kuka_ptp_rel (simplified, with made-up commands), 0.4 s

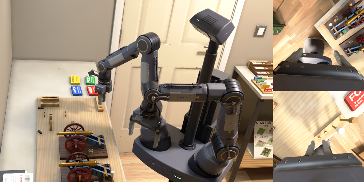R joints 67 -6 -26 118 -2 48 -11, 36 -515 71, 0 0 -100, -99 -14 0, 26. L joints -49 31 0 78 -13 86 51, 371 -65 251, 0 0 -100, 0 -100 0, 110. Torso joints 477. Base. Camera 1512 482 1208, -76 -41 -50, -54 83 14

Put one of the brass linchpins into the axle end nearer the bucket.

R: PTP_REL {A1 0.13, A2 0.61, A3 -0.27, A4 0.18, A5 0.08, A6 -0.78, A7 -0.10}
